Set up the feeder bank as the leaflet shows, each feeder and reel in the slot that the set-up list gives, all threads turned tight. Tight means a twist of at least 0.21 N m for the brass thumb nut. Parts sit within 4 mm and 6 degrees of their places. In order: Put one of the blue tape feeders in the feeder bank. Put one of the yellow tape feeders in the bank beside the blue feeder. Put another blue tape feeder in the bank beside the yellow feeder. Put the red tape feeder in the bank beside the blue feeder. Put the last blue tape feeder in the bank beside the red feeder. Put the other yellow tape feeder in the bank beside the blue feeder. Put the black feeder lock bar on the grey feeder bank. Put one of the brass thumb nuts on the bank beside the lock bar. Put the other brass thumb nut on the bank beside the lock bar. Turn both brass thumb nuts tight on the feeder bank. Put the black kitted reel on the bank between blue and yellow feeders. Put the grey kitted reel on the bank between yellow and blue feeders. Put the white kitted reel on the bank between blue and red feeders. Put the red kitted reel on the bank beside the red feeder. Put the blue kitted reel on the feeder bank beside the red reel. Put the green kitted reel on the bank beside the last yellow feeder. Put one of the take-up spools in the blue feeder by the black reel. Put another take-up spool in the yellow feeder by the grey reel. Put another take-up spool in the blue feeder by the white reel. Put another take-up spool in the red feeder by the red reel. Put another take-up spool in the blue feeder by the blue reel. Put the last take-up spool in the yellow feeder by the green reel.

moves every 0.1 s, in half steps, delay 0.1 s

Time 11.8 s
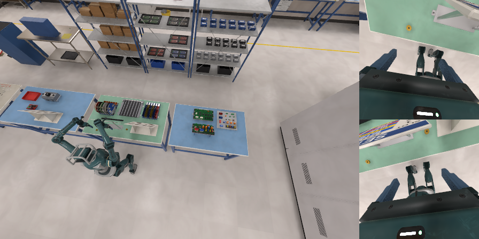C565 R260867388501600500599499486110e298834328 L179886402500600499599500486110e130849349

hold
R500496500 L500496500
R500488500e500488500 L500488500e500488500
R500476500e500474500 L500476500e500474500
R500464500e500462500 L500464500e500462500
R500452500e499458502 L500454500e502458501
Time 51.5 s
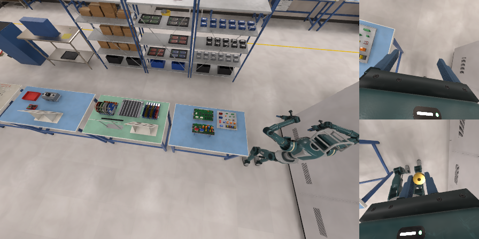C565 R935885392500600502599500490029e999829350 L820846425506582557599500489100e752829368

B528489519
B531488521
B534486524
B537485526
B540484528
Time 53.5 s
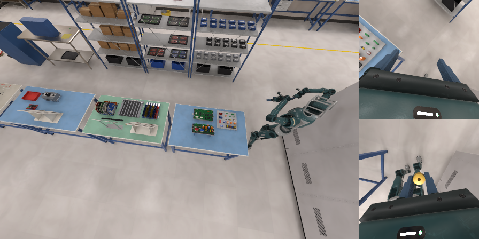C565 R920885523499600502592500540029e996829518 L804846496477582553592500540100e773829413

B573473550
B573473551
B574473551
B574472551
B575472551
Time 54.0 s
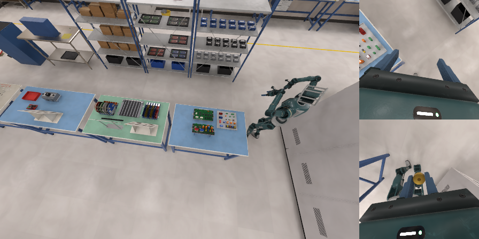C565 R899885566499600501583500556029e974829574 L790846517468582548583500556100e774829430

B575472551
B575473551
B574473551
B574473551
B573472551
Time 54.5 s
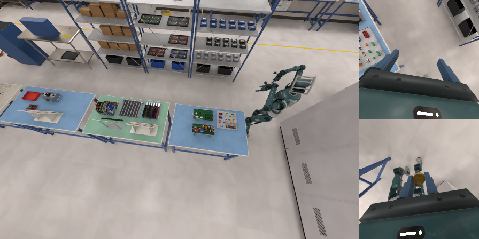C565 R870885604498600501571500570029e942829627 L771846536460582541571500570100e772829448

B573472550
B572473549
B571474549
B570474548
B569474547
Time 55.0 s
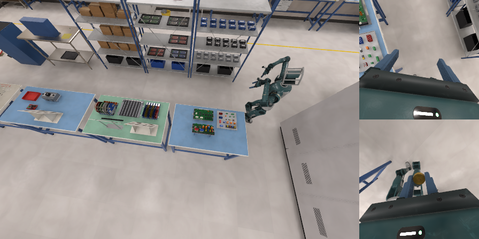C565 R835885636498600501557500582029e903829671 L751846551453582533557500582100e768829464

B567475546
B566475545
B564476544
B562476543
B559477541
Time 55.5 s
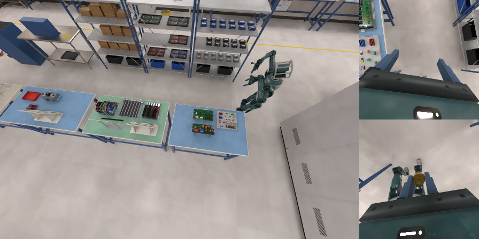C565 R799885659498600500543500590029e860829704 L730846562448582525543500590100e761829478

B557478540
B555479538
B553480537
B551481535
B548481533
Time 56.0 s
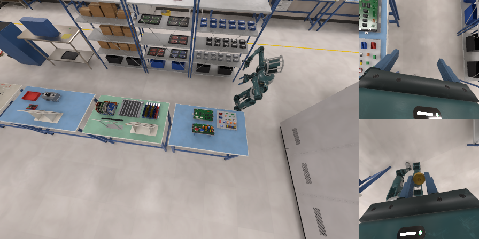C565 R767885673498600500530500595029e821829726 L711846567445582518530500595100e753829489

B545482531
B542483529
B539485527
B536486525
B533487523
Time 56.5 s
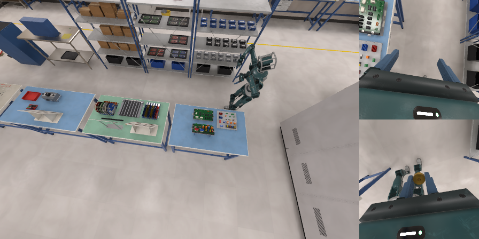C565 R741885681498600500520500598029e789829740 L697846570444582512520500598100e747829496

B530488520
B526489518
B523490516
B520492514
B517493512
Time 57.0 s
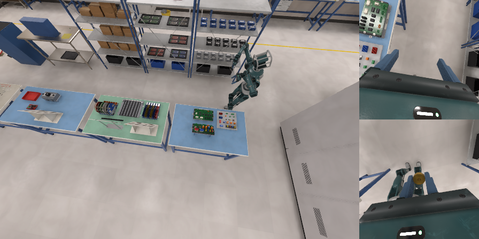C565 R724885684498600500514500599029e769829746 L687846571443582508514500599100e742829501

B513494509
B510496507
B506498504
B503499502
B502499501
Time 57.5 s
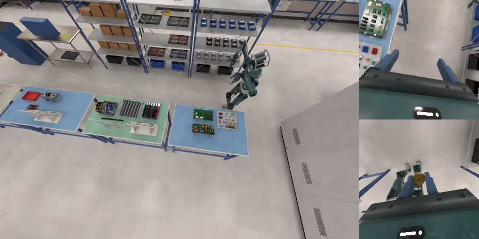C565 R719885685498600500512500599029e762829748 L684847571443582507512500599100e740829502

B504500500
B508500500
B512500500
B516499500
B520500499
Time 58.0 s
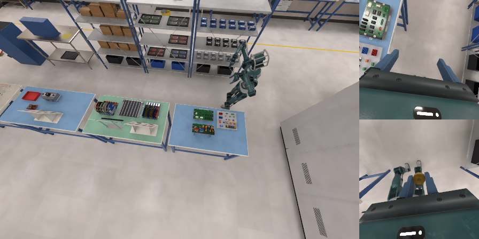C565 R714885686498600500512500599029e757829749 L680846571443582507512500599100e736829503

B524500499
B527500500
B530499500
B534499500
B537499499
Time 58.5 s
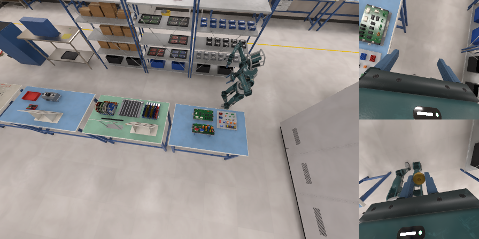C565 R700885688498600500512500599029e743829751 L666846574443582507512500599100e721829505

B540500499
B543500499
B547499500
B550499499
B553499499
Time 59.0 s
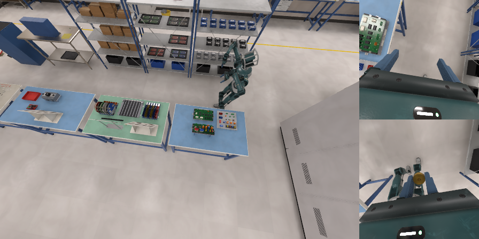C565 R677885691498600500512500599029e720829754 L642846577443582507512500599100e698829508

B556499499
B558499499
B561499499
B563499499
B565499499
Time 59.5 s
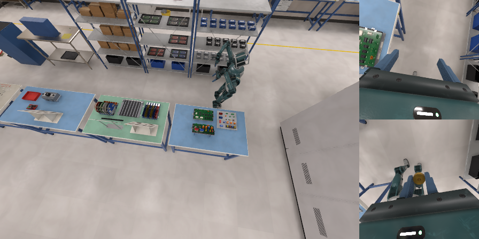C565 R647885696498600500512500599029e690829759 L611846582443582508512500599100e667829513

B567499499
B570499499
B572499499
B573499499
B574499499
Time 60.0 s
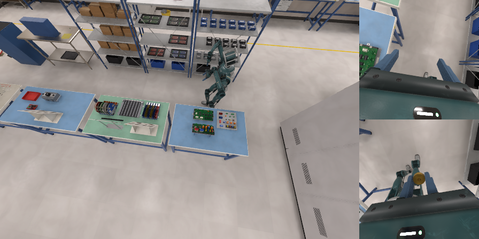C565 R611885702498600500513500599029e654829764 L575846588443582508513500599100e630829518

B575499499
B576499499
B578499499
B579499499
B579499499
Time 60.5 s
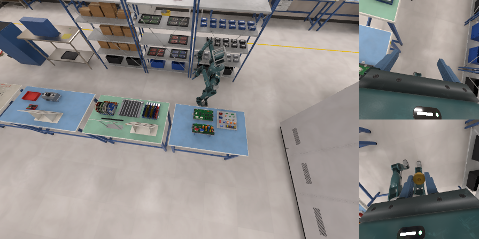C565 R571885708498600500513500599029e615829770 L535846594443582508513500599100e590829524

B579499499
B580498498
B580498498
B580499499
B579499499
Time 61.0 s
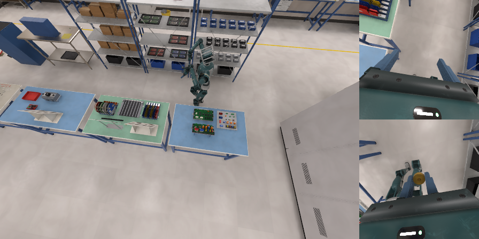C565 R530885715498600500514501599029e575829776 L493846601443582508514500599100e548829531

B579499499
B578499499
B577499499
B576499499
B575499499
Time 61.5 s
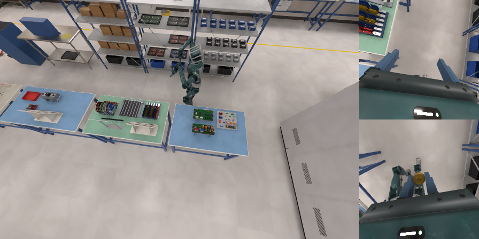C565 R490885721498600500514500599029e535829783 L453846608443582508514500599100e508829538

B574499499
B572498498
B571498498
B569499499
B567500499
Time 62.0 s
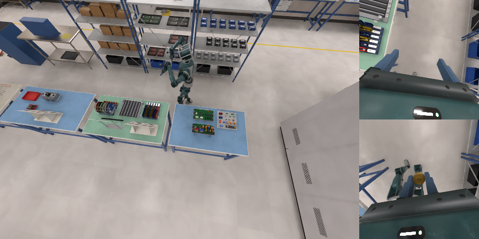C565 R453885728498600500515501599029e498829789 L416846614443582509515500599100e470829544

B564499499
B562499499
B559499500
B557499499
B555499499
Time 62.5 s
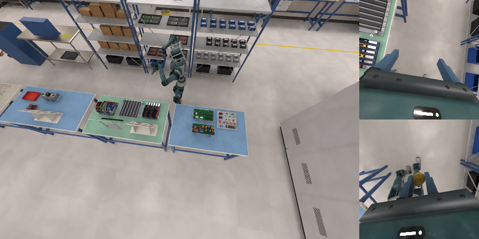C565 R422885733498600500515500599029e467829794 L384846620443582509515500599100e438829549

B552499499
B549500499
B545500499
B542499500
B539499500
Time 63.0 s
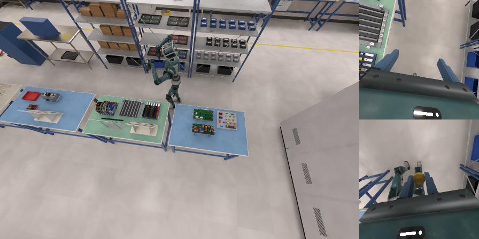C565 R397885737498600500515500599029e443829799 L359847624443582509515500599100e413829554

B536499499
B532500499
B529500500
B525500500
B522499500
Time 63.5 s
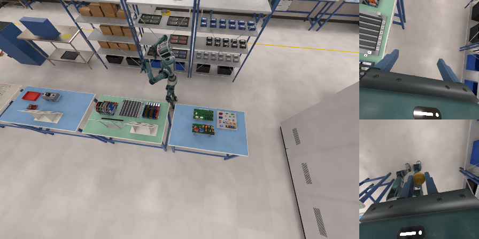C565 R381885740498600500515500599029e427829801 L343847627443582509515500599100e396829556

B518499499
B514500500
B510500500
B507500500
hold
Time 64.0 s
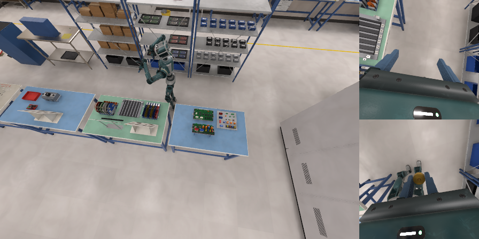C565 R375885741498600500515500599029e420829803 L336847628443582509515500599100e390829558

hold
hold
hold
hold
hold
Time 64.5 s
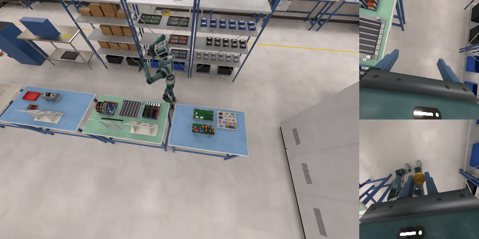C565 R375885741498600500515500599029e420829803 L336846629443582509515500599100e389829558

B501500501
B504499505
B509497512
B515496520
B521495527
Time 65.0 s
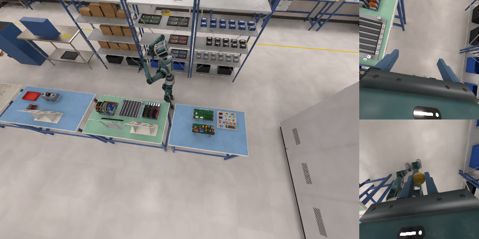C565 R370885741498600500512500599029e413829803 L335846627443582507512500599100e390829558

B526494534
B531493540
B536492547
B541491552
B545490558
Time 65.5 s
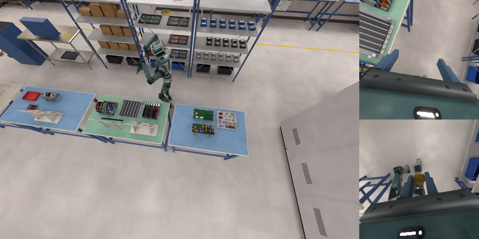C565 R344885735498600500497500600029e377829803 L327846617443582499497500600100e392829557

B549489563
B553489568
B557489573
B559488577
B562488580
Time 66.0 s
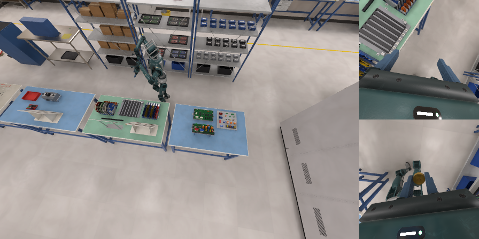C565 R305885716498600499472500596029e320829791 L318846598445582484472500596100e396829556

B564487582
B566487585
B567487587
B568488588
B569487588
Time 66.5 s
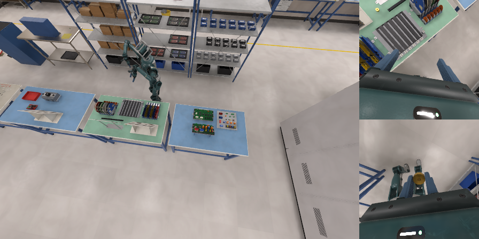C565 R265885682499600498444501583029e257829757 L314846573452582468444500583100e401829557

B569487588
B568487587
B567488586
B566488584
B564488582
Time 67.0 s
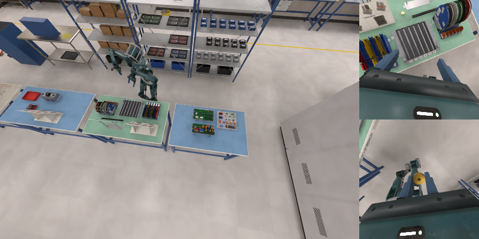C565 R238885635499600498421500561029e207829705 L318846547464582455421500561100e406829559

B561488579
B558488576
B555488572
B552489567
B549490562
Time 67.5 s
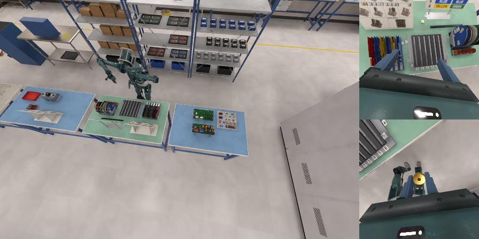C565 R227885591500600498407500538029e178829649 L328846527478582447408500538100e409829562

B544490557
B539491552
B535492545
B530493539
B525494532
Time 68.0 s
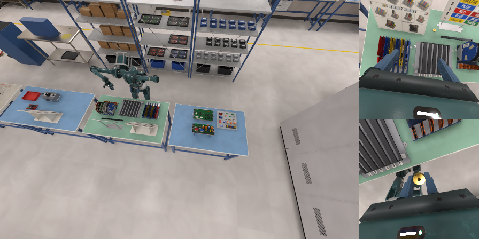C565 R226885560500600498402500521029e168829608 L337846515488582444402500521100e411829565

B519495525
B514496518
B508498512
hold
hold
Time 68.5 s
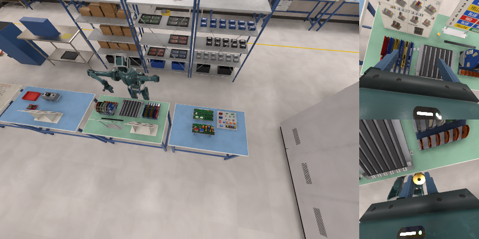C565 R228885549500600498401500515029e166829595 L341847512491582443401500515100e411829566

hold
hold
hold
hold
hold
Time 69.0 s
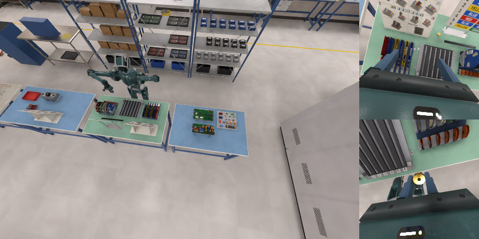C565 R228885550500600498401500515029e166829595 L341846512491582443401500515100e411829566

R476506504 L504528498506500499460
R451516506 L507562495513500497460
R426524509 L508590491520500498460
R410528509502500501500 L509604489523500498460
R404530509503502503500 L512612489524500496460e506530489
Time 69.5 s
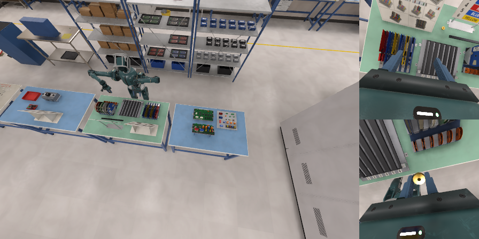C565 R214890551501600498401501515029e160840605 L342863510492588454401499515072e413835564

R406530511 L512614492524498496460e502524488
R409528510 L512612492524498496466e500526484
R417526510502500501500 L512612492524500496500e497524482
R438520506 L512610489524500496500
R461512504 L512610489524500496500
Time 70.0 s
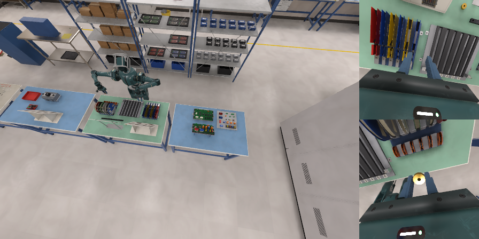C565 R193896554501600500401501515029e157855619 L345893508496596474401500514029e412842559

R479504501 L512612492524500496500
L512610492524500496500
R500500500502500501500 L510606490523500498500e480516465
L510598490520498498500
R500500500 L508574494515498497500
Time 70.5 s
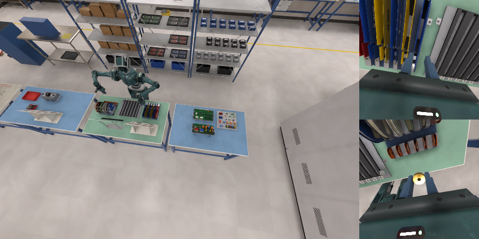C565 R190897554500600500401500515029e157856620 L348921505499600495401500513029e408847551

L504548495511500499500
L501522498
hold
hold
hold
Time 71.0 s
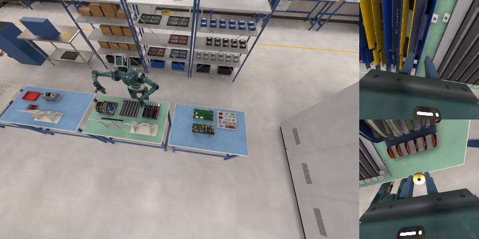C565 R190897554500600500401500515029e157856620 L349927505500600500401500514029e406849548

hold
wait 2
L502520501
L503542503
L503554503
L500550500
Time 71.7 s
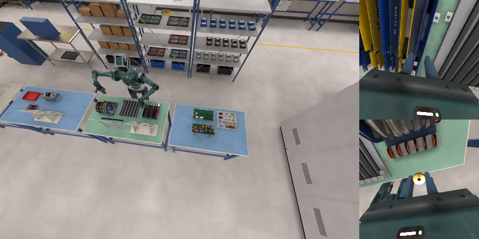C565 R190897554500600500401500515029e157856620 L350934505500600500401500514029e406852547

L500538500
L500524500
hold
hold
L500500500
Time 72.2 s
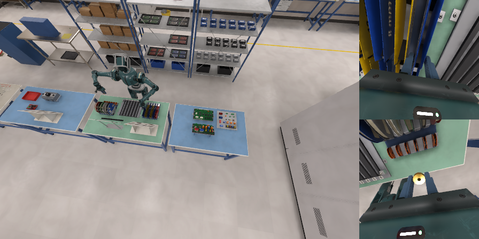C565 R190897554500600500401500515029e157856620 L350940505500600500401500513029e405854546

L500500500500500500471
hold
hold
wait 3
L500486500
L497464500
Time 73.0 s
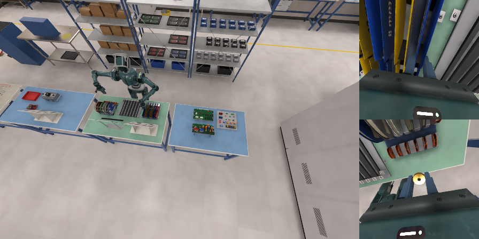C565 R190897554500600500401500515029e157856620 L350940506500600500401500513019e405854546

L484438500
L465418502
L439420505
L414434507
L398460507e435470447
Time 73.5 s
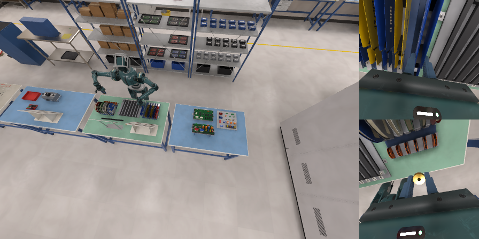C565 R190897554500600500401500515029e157856620 L341924506500600500401500513019e400848542

L391480506e419474441
L401510507e422492447
L421544505e430518453
L451562503e448528465
L475556502e468524479
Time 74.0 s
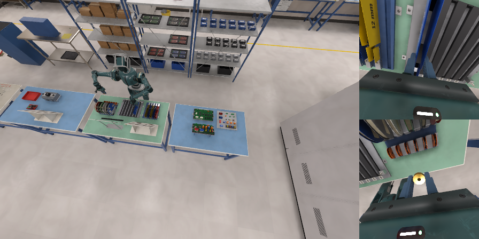C565 R190897554500600500401500515029e157856620 L316926508500600500401500513019e382847530

L492534501
hold
L502500501
hold
hold
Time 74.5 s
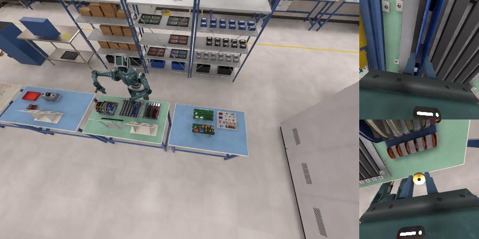C565 R190897554500600500401500515029e157856620 L314933508500600500401500513019e381850528

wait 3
L500510497
L501522496498500499500
L503528497
L500520497
L500510500
